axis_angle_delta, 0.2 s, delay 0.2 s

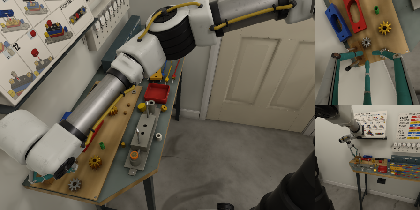R 689 51 62, 25 -23 -94, -52 79 -33, 33, tips 0 -23 200, 20 12 199, -20 11 199. Base. Camera 314 303 663, 17 -67 -72, -98 -21 -3

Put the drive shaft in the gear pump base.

position: 1.4 0.3 -0.3; rotation: -0.33 -0.84 0.43 1.2; gripper: 3.2; thumb: 0.0 0.0 0.0; index: 0.0 0.0 0.0; middle: 0.1 0.0 0.0
base: 0.0 0.0 0.0
